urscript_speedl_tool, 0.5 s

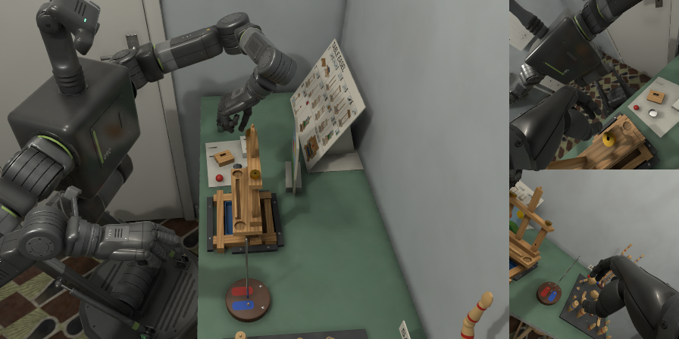R -184 711 473, 42 91 6, 90 -42 14, 46, tips 15 16 124, 24 77 125, 6 77 125, -10 40 66, -21 39 59. L -52 716 882, 0 100 0, 100 0 -8, 10, tips 15 -33 125, 24 -59 126, 7 -58 125, -10 -41 66, -21 -39 60. Base. Camera 1021, 0 71 71, 100 0 0

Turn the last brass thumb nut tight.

speedl(in_tool([0.000, 0.000, 0.000, 0.00, 0.00, 0.00]), a=5) # right
rq_move(134) # right
set_thumb([0.000, 0.000, 0.000]) # right
set_index([0.000, 0.000, 0.000]) # right
set_middle([0.000, 0.000, 0.000]) # right
set_ring([0.000, 0.000, 0.000]) # right
set_little([0.000, 0.000, 0.000]) # right
speedl(in_tool([-0.001, 0.000, -0.015, 0.00, 0.00, -0.03]), a=5) # left
rq_move(232) # left
set_thumb([0.002, -0.002, 0.000]) # left
set_index([0.000, 0.000, 0.000]) # left
set_middle([0.000, -0.002, 0.000]) # left
set_ring([0.000, 0.000, 0.000]) # left
set_little([0.000, 0.000, 0.000]) # left
set_base([0.000, 0.000, 0.000])
